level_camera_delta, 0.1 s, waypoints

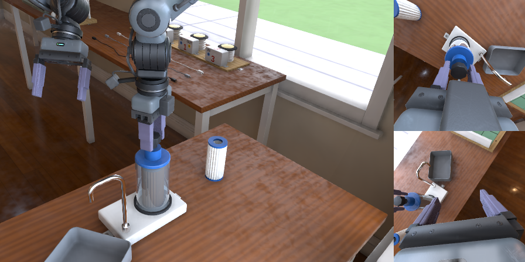R -294 371 732, -5 82 -57, -100 0 8, 94. L -74 445 674, 0 100 0, -38 0 -93, 45. Base. Camera 1470, 3 53 85, 100 -6 0

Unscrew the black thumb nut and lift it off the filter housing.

R501500499500498501500 L500500501500499500460 B500500500
